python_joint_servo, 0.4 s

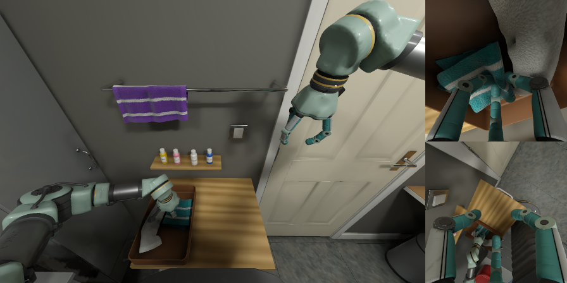R joints 123 47 -92 106 -115 124 18, 468 -244 482, 21 -1 -98, -98 1 -21, 61, tips 0 -39 147, 34 19 147, -33 19 146. L joints 66 40 -96 102 -147 83 135, 489 195 36, 17 0 -98, 2 100 0, 16, tips 0 24 146, 9 -7 146, -10 -7 147. Torso joints 506. Base. Head 0 35. Camera 115 -1 708, 82 0 -58, 0 -100 0
right.servo_j([2.155, 0.824, -1.601, 1.854, -2.016, 2.156, 0.309])
right.gripper.move(0.061)
right.move_thumb(0.000, -0.039, 0.147)
right.move_index(0.034, 0.019, 0.147)
right.move_middle(-0.033, 0.019, 0.146)
left.servo_j([1.160, 0.694, -1.673, 1.786, -2.561, 1.452, 2.355])
left.gripper.move(0.016)
left.move_thumb(0.000, 0.024, 0.146)
left.move_index(0.009, -0.007, 0.146)
left.move_middle(-0.010, -0.007, 0.147)
torso.move(0.506)
base.move(0.000, 0.000, 0.000)
head.move(0.000, 0.610)

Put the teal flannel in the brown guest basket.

right.move_middle(-0.034, 0.019, 0.146)
left.servo_j([1.161, 0.694, -1.674, 1.786, -2.562, 1.453, 2.355])
left.gripper.move(0.022)
left.move_thumb(0.000, 0.034, 0.147)
left.move_index(0.011, -0.006, 0.147)
left.move_middle(-0.010, -0.006, 0.146)
head.move(-0.002, 0.610)
